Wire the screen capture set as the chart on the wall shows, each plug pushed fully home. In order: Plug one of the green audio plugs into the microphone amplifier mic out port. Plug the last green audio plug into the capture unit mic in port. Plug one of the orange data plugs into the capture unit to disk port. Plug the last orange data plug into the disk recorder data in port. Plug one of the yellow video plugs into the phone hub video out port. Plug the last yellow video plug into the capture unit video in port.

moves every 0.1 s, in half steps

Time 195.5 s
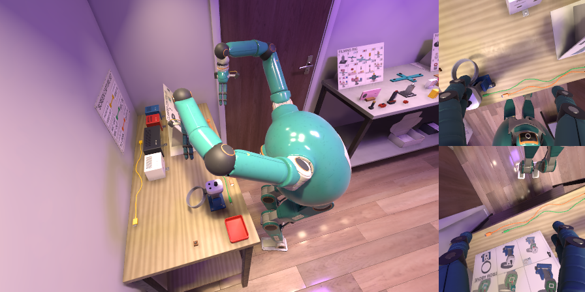C545 R499640493500600500488500401126t500425646i512574647m488574647e560599532 L463650408500600500511500599126t500575645i512426647m488426647e498607343

hold
R500494500 L500492500e494504499
R503478500e508478497 L503478500e489506499
R504460499500500503500e512458493 L503460500500500503500e490496500
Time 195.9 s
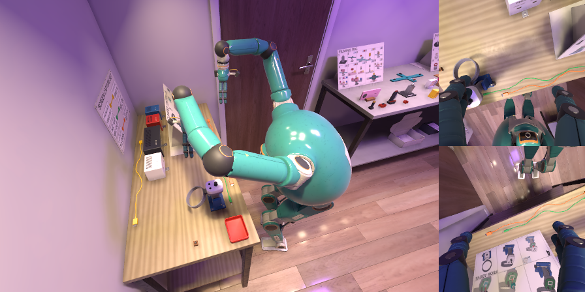C545 R500637493500600500489500401126t500425646i512574647m488574647e561597532 L464647408499600500511500599126t500575645i512426647m488426647e496608343

R504448499e515446490 L504446499e492484503
R504438499500500503500e516438485 L504434499501500502500e498474507
R503446500e516440485 L503446500e503470508
R503456500e514444486 L500456500e508468507
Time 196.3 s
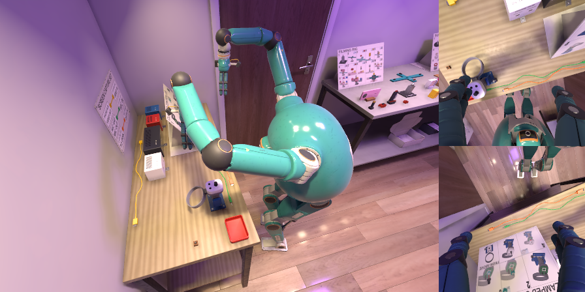C545 R501624493498600500488500401126t500425646i512574647m488574647e565585529 L465634407498600501511499599126t500575645i512426647m488426647e496602344

R502460499e513444484 L500460500498500501500e511468507
R500460500e513444482 L500460500e513468510
R497464500e512446480 L500466500500500500500e514472512
R496478501502500499500e507450479 L496480501500500497500e514478512
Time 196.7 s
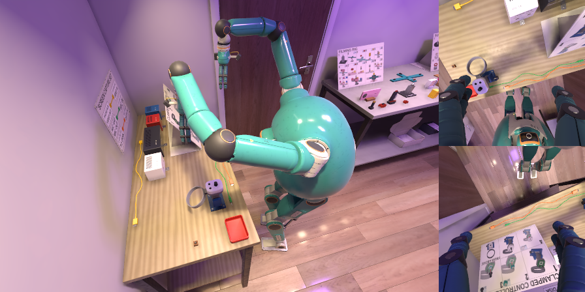C545 R501615493498600500488500401126t500425646i512574647m488574647e568573525 L465625407498600501511500599126t500575645i512426647m488426647e499596346

R490496500500500497500e498466484 L491500502499500496500e510492513
R491508502e492488493 L493512501e502506509
R494508502499500498500
L500500500
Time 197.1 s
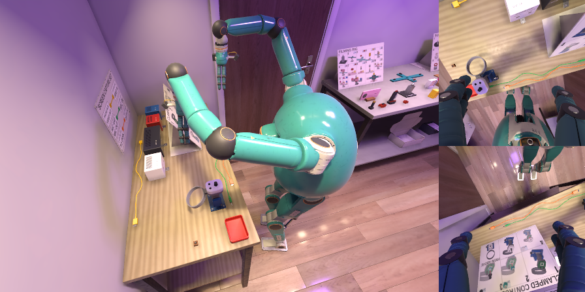C545 R499617493500600500489500401126t500425646i512574647m488574647e567569523 L463627407500600500511500599126t500575645i512426647m488426647e500596348

L503492500501500502500
Rt500501500i500499500m500499500 L503494500
Rt500509500i500491500m500491500 L508498488500498500500
Rt500512500i500488500m500488500 L519502469500494500500e512492460
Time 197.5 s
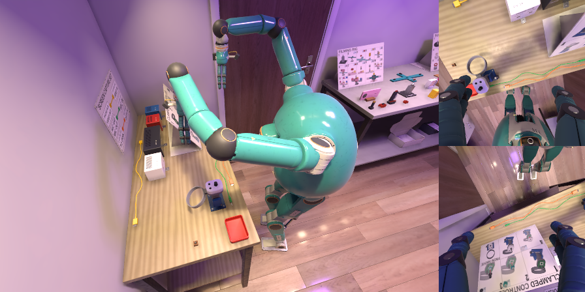C545 R499616493500600500489500401120t500431646i512568647m488568647e567569523 L465627406500600500510500600126t500575645i512426647m488426647e500595347

Rt500511500i500489500m500489500 L535504444500490500500
Rt500508499i500490499m500490499 L549506423500488500500
Rt500506500i500489500m500489500 L555506415500486500500
Rt500506500i500489500m500489500 L557508414502484499500
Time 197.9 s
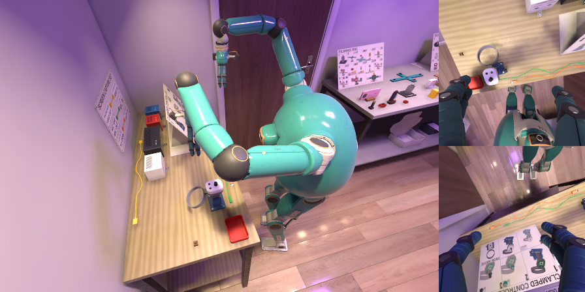C545 R499616493499600500489500401095t500442646i512554647m488554647e567569523 L475629390499600500500500600126t500575645i512426647m488426647e506595329

Rt500506500i500488500m500488500 L555508415502484499500
Rt500507500i500489500m500489500 L554508414499486498500
Rt500508500i500489500m500489500 L554508414499486498500
Rt500509500i500488500m500488500 L555508412499484498500e573502421
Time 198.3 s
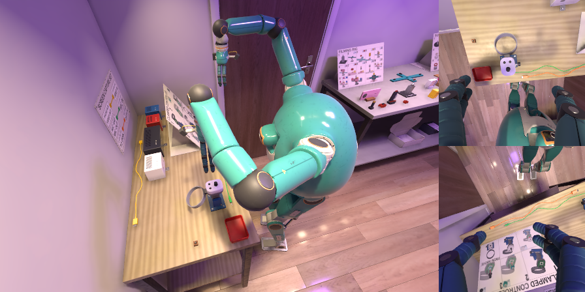C545 R499616493500600500489500401073t500450646i512540647m488540647e567569523 L486631371499600501489499599126t500575645i512426647m488426647e517597311

Rt500509500i500488500m500488500 L555508412499484498500e579502426
Rt500509500i500488500m500488500 L555508415499486498500e584506433
Rt500509500i500495500m500495500 L555510415500486497500
Rt500511500i500495500m500495500 L554508414502486499500
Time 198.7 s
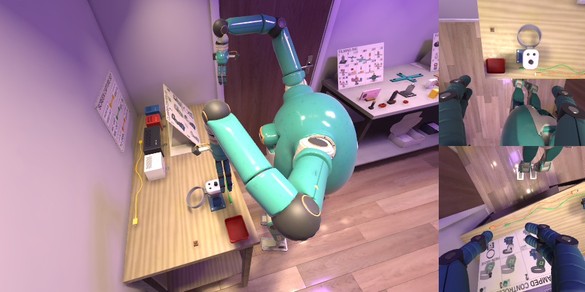C545 R499616493499600500489500401051t500461646i512529647m488529647e567569523 L498633353499600501478499597126t500575645i512426647m488426647e536598295

Rt500512500 L554510414499486498500
Rt500503499i500496499m500496499 L554508414499484498500
Rt500512497i500489497m500489497 L555508415499484498500
Rt500504499i500498499m500498499 L555508415500486500500
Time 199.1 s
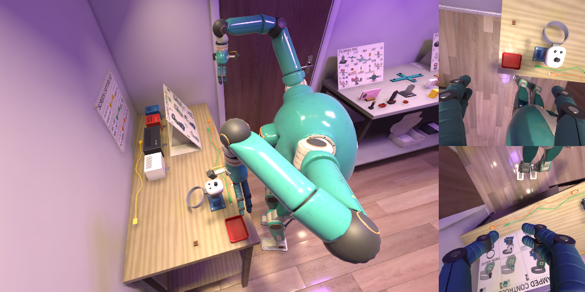C545 R499616493499600500489500401037t500470645i512524646m488524646e567569523 L509635336500600501468499595126t500575645i512426647m488426647e559600286

Rt500511498i500494499m500494499 L552508418500486500500e606514485
Rt500499501i500505501m500505501 L549508423499486498500
L542508434499488498500
Ri500505501m500505501 L534506447499490498500
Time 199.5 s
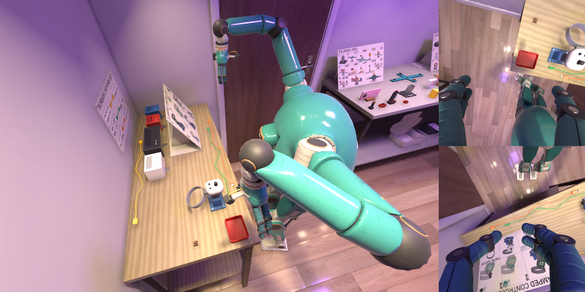C545 R499616493499600500489500401032t500475645i512524646m488524646e567569523 L519637320500600501459499591126t500575645i512426647m488426647e580603284

L521502465
L509500485498498501500
hold
hold
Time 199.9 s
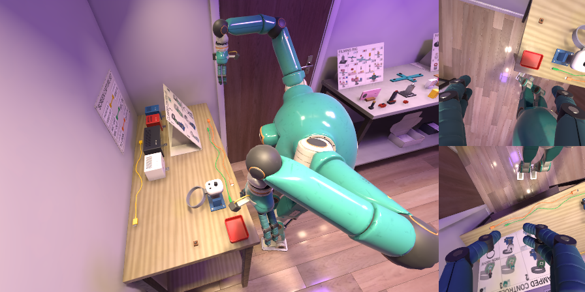C545 R499616493499600500489500401035t500473645i512526646m488526646e567569523 L522637316500600500456499590126t500575645i512426647m488426647e585604285

hold
hold
R500498503500502500500
R502496509
R504492515500504503500 L500500500
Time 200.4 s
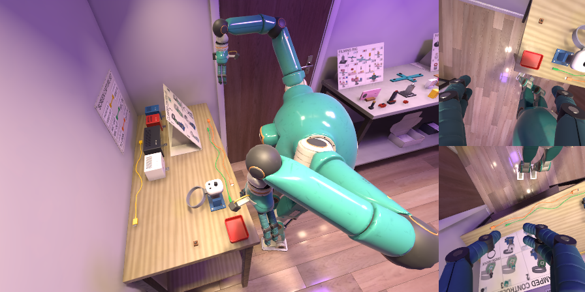C545 R499616494500600500488500401035t500473645i512526646m488526646e567569524 L522637316500600500456500590126t500575645i512426647m488426647e585604285

R503490520499508506500
R504488525498510507500e521502514
R505486529495510507500e526502513
R507484535495512507500e529504518
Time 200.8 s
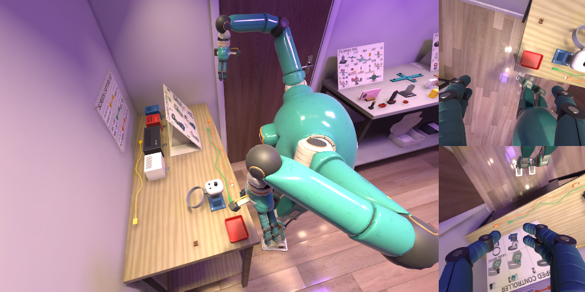C545 R500613499495600498481497402035t500473645i512526646m488526646e572569526 L522637316500600500456500590126t500575645i512426647m488426647e585604285

R510484538496514508500e530508522
R512484541495516509500e536510525
R512488547492516509500e535514528
R513486548490518510500e536518530
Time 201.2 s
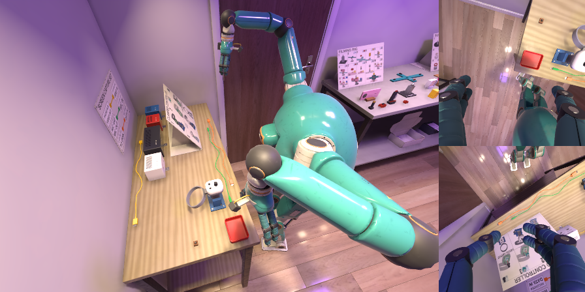C545 R503610508488599494471491405035t500473645i512526646m488526646e579572532 L522637316500600500456499590126t500575645i512426647m488426647e585604285

R514490550490518510500e536520530
R514496550489518509500e533526532
R515498547486516508500e533530535
R513504546483516508500e529536536
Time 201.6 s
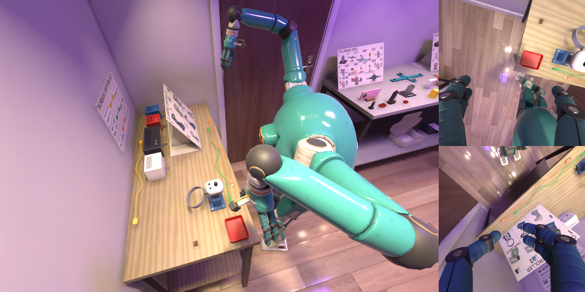C545 R505608517480597489461481410035t500473645i512526646m488526646e586578539 L522637316499600500456499590126t500575645i512426647m488426647e585604285

R509510544483516508500e526542536
R506516539482514507500e519546536
R502520532479512506500e513548536
R497524522478510505500e509550534
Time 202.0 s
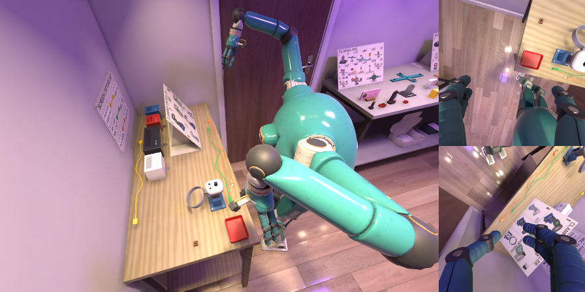C545 R507611526473594478453467418035t500473645i512526646m488526646e591587547 L522637316500600500456499590126t500575645i512426647m488426647e585604285

R491532515478508502500e496556534
R485534504480506501500e487558531
R479536493480502501500e477556526
R474536480479498499500e470552524
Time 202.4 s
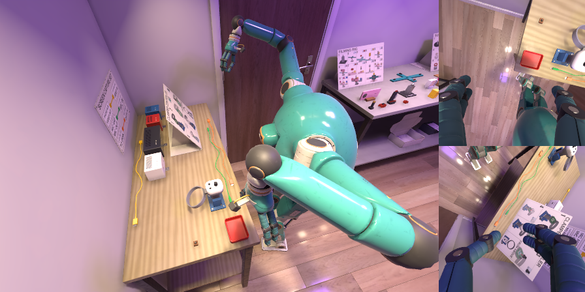C545 R504619527470588463450452428035t500473645i512526646m488526646e588600554 L522637316500600500456500590126t500575645i512426647m488426647e585604285

R469536468480496498500e459552520
R464534455483494495500e447548514
R459530446485492494500e439540507
R457530437485492491500e433536502
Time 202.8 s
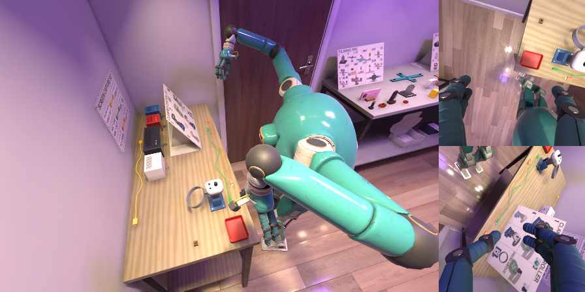C545 R496626518475583450451445433035t500473645i512526646m488526646e578610557 L522637316500600500456500590126t500575645i512426647m488426647e585604285

R457526430484494487500e427528495
R459526426485496481500e420520487
R457526424487498474500e417512479
R457528424492504468500e414504472
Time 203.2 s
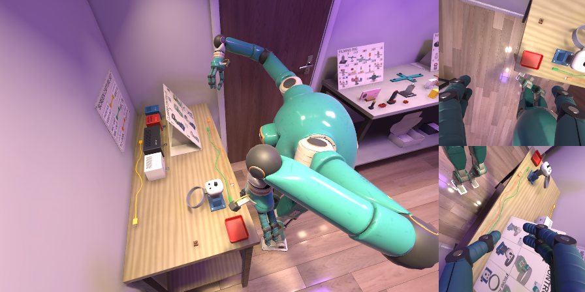C545 R488631504486580442447444436035t500473645i512526646m488526646e560615554 L522637316499600500456500590126t500575645i512426647m488426647e585604285

R460524424495508465500e419492465
R467522429501510463500e425488460
R469518432507512464500e427478453
R470520437511514466500e432472450
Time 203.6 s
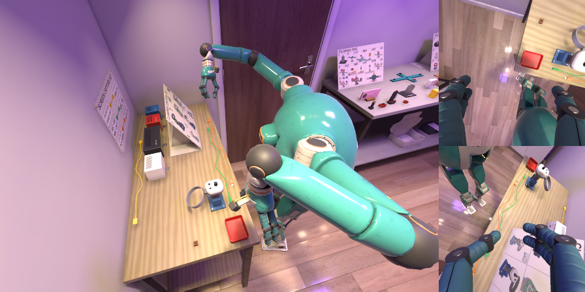C545 R480637487506581442428463441035t500473645i512526646m488526646e543612546 L522637316499600500456500590126t500575645i512426647m488426647e585604285

R473516440515516468500e439464446
R476512445520516471500e444460442
R480508452523518474500e454458442
R482504458525520477500e460456440
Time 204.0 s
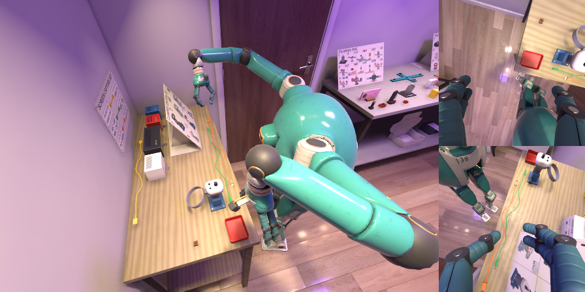C545 R475640475519586452416489448035t500473645i512526646m488526646e531604533 L522637316500600500456500590126t500575645i512426647m488426647e585604285

R483498465529520482500e466452438
R483498470530520486500e473452440
R486492476530520489500e478454441
R486486483528522493500e488454446
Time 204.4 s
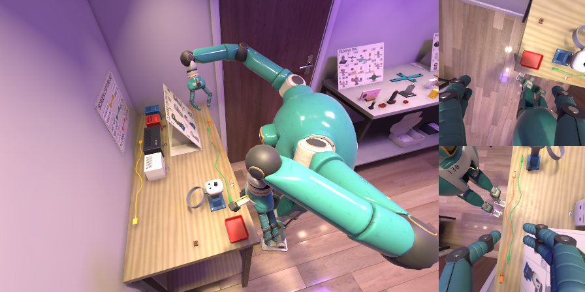C545 R472639469523591466409507459035t500473645i512526646m488526646e525594520 L522637316500600500456500590126t500575645i512426647m488426647e585604285

R486484486527522496500e492454445
R487484490527522499500e494458448
R487480493526520500500e501462453
R489478496522518503500e501464456
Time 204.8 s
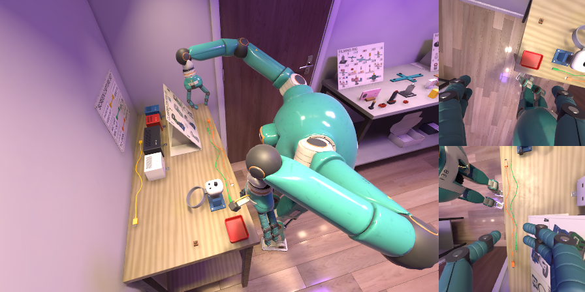C545 R469635467521596481404516477035t500473645i512526646m488526646e523585509 L522637316499600500456500590126t500575645i512426647m488426647e585604285

R490478497521518504500e502468460
R492476499519516505500e504470463
R492482499517514505500e505476468
R493478501514512504500e506478472
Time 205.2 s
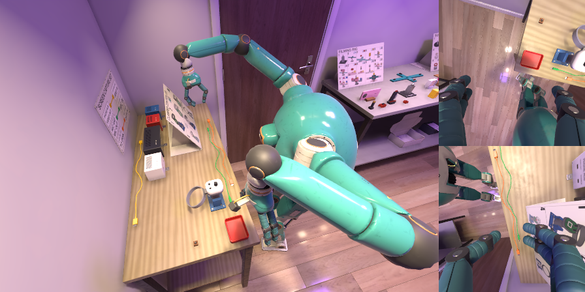C545 R466630467516598494402516493035t500473645i512526646m488526646e524579501 L522637316500600500456500590126t500575645i512426647m488426647e585604285

R496482501511510504500e505482478
R497490500508508504500e503490488
R497492500505504503500e504492492
R498496501503502500500e498496491
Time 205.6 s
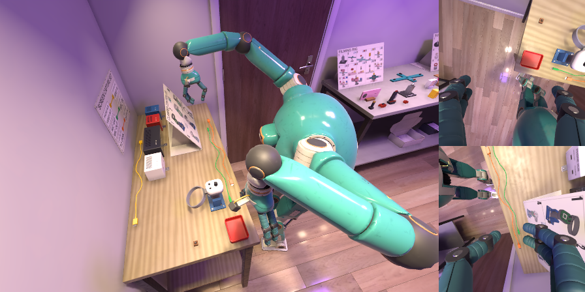C545 R465627467514599500401514500035t500473645i512526646m488526646e525576498 L522637316500600500456500590126t500575645i512426647m488426647e585604285

hold
hold
hold
hold
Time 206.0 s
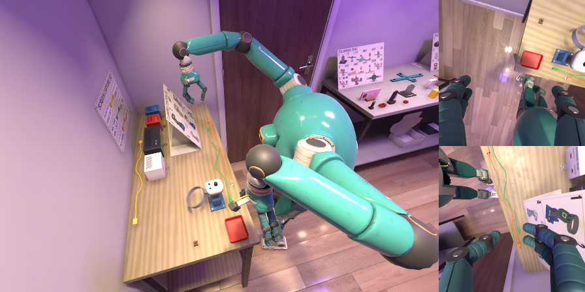C545 R465627467514599500401514501035t500473645i512526646m488526646e525576497 L522637316499600500456499590126t500575645i512426647m488426647e585604285

hold
B502497502
B504493504
R498500501 B507489506
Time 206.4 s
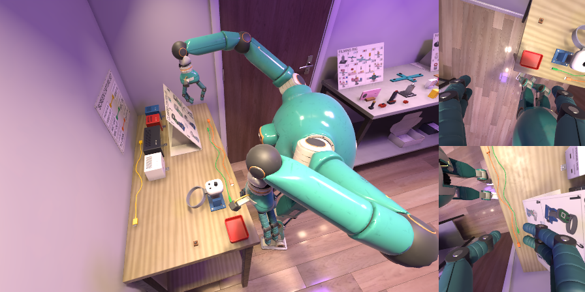C545 R464627468514599500401514500035t500473645i512526646m488526646e524576498 L522637317499600500456499590126t500575645i512426647m488426647e585604286

B510484508
B513480511
B515477513
B517474515
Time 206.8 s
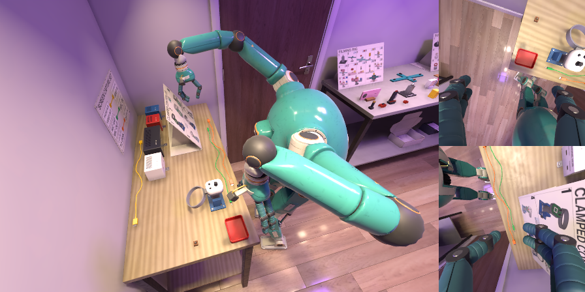C545 R458627473514599501401514496035t500473645i512526646m488526646e517576504 L520637324499600500453499588126t500575645i512426647m488426647e585604295

B519470516
B521467518
B522466519
B523465520
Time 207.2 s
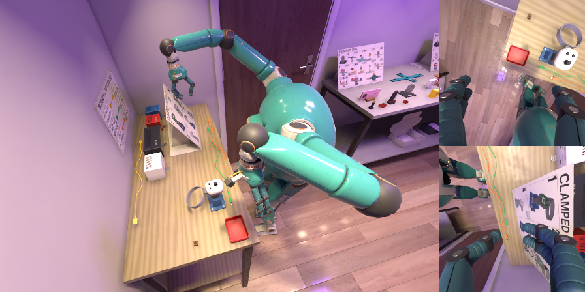C545 R449627480514599501401514492035t500473645i512526646m488526646e505576515 L518637334499600500448499586126t500575645i512426647m488426647e584604309

B524463521
B525462521
B525462521
B524462521
